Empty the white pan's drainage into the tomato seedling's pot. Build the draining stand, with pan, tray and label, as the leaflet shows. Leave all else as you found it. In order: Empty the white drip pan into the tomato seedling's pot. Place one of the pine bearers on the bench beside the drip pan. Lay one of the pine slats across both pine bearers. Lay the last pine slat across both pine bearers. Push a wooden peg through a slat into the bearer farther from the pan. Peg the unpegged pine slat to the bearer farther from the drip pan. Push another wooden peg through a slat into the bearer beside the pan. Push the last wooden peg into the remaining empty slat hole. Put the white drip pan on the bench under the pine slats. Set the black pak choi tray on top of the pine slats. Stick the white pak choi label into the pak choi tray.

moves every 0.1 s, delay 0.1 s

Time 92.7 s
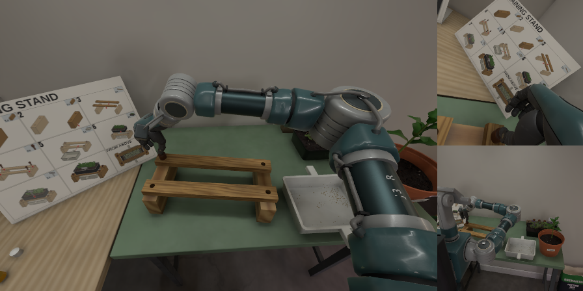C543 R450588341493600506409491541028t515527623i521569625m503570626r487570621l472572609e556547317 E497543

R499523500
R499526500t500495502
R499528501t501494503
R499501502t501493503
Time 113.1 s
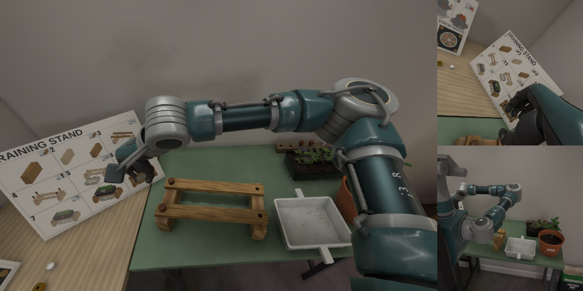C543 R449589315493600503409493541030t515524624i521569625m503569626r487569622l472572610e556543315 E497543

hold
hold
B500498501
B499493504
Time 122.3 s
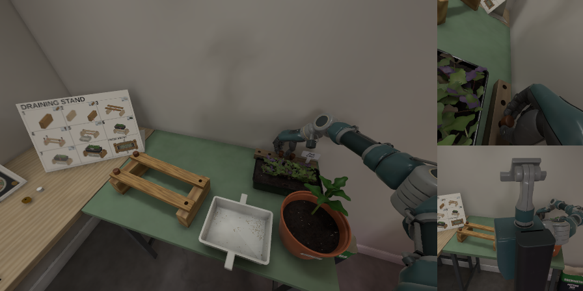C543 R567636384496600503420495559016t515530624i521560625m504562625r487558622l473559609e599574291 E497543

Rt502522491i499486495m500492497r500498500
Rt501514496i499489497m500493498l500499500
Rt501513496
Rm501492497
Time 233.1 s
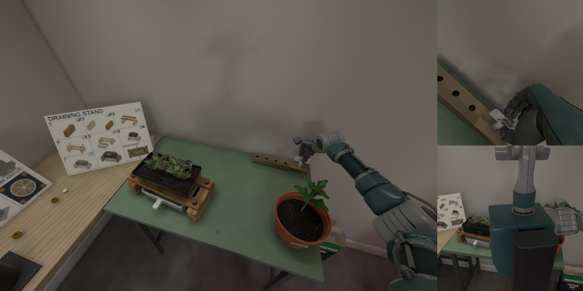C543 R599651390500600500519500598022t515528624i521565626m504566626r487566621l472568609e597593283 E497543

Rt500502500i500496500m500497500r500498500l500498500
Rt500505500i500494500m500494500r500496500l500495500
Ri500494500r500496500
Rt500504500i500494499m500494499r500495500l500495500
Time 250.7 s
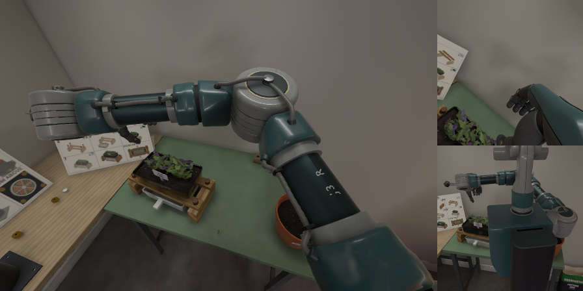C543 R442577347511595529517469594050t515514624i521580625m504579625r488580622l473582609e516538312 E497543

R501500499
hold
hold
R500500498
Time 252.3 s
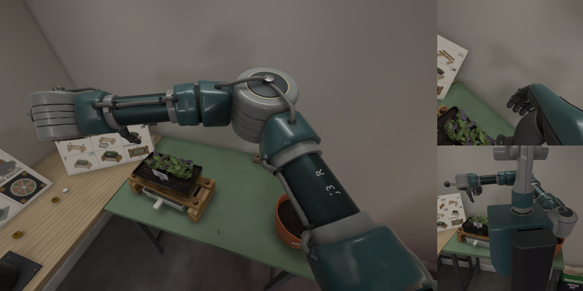C543 R442577347511595530517469593050t515514624i521580625m504579625r488580622l473582609e516538312 E497543

hold
hold
hold
hold
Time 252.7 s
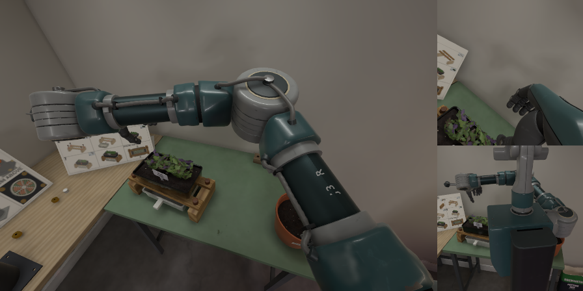C543 R442577347511595530517469593050t515514624i521580625m504579625r488580622l473582609e516538312 E497543

done
